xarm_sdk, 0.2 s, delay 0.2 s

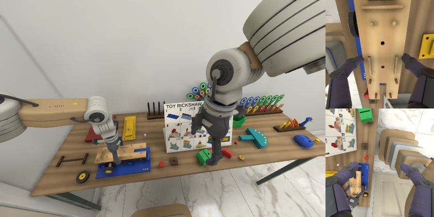R 267 -149 1097, 0 1 -100, -100 -8 0, 85, tips 0 -51 146, 0 50 147. L 401 175 855, 1 1 -100, 100 2 1, 73, tips 0 51 146, 0 -38 147. Base. Head -7 41. Camera 104 -10 1402, 75 -9 -66, -12 -99 0
right.set_servo_cartesian([267.4, -149.5, 1096.5, 179.9, 0.6, -85.2])
right.set_gripper_position(571)
right.move_thumb(0.0, -51.1, 145.7)
right.move_index(0.0, 50.2, 146.7)
left.set_servo_cartesian([401.4, 175.0, 855.3, 179.2, -0.4, 91.1])
left.set_gripper_position(489)
left.move_thumb(0.0, 51.1, 145.7)
left.move_index(0.0, -38.1, 146.6)
base.move(0.0, 0.0, 0.0)
head.move(-7.1, 40.9)

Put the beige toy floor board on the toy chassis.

right.set_servo_cartesian([267.6, -149.3, 1096.5, 179.9, 0.6, -85.2])
right.move_thumb(0.0, -51.0, 145.7)
left.set_servo_cartesian([390.9, 175.2, 844.9, 179.7, -0.5, 91.1])
left.set_gripper_position(388)
left.move_thumb(0.0, 8.8, 137.7)
left.move_index(0.0, 15.0, 122.6)
